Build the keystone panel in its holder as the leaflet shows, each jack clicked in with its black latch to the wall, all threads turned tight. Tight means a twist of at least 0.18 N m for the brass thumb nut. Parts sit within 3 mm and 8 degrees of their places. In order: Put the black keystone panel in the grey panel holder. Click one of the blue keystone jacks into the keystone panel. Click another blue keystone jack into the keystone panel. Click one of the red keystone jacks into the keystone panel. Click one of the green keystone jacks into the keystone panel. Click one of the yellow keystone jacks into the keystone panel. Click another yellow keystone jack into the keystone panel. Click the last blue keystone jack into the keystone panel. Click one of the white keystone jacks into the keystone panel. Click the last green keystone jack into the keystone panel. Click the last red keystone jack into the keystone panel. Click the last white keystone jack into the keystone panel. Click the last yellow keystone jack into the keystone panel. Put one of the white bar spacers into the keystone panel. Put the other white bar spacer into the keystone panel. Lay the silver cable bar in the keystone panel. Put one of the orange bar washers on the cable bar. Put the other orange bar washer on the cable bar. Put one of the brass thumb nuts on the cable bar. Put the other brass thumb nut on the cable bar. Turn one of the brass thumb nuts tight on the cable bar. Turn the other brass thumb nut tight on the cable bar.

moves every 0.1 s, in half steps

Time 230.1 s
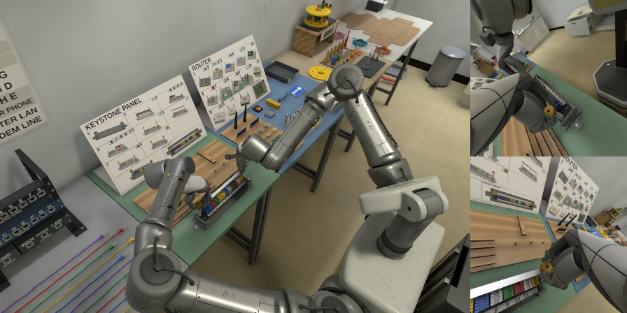C545 R518728460499600499500501600017t516533634i526567636m507566634r489547560e592634463 L480728414499600501411499454017t516466633i525434634m506433635r489454560e469664320

R503498497500614497500t499516495 L504498499497616500500t500484495e514544616
R503498497500602497500t499516495 L504498499497602500500t500484496
R503498497500580497500t499516495 L504498499496580501500t500484495e523514584
R502498496500552497500t499516495i498490496 L506498498496552501500t500483495e520500559
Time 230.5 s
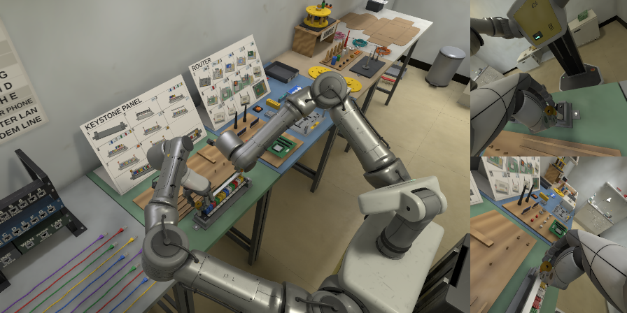C545 R518728460499600500565500576017t516533634i526567636m507567634r489547560e579636455 L480728414500600502403500523017t516467634i525435634m506433635r489454560e472670338

R503498497499524499500t499516495 L506496498496526501500t500483495
Rt499516495 Lt500483495
Rt499516495 L503498497t500483495m500508497
Rt499516495 Lt500483495
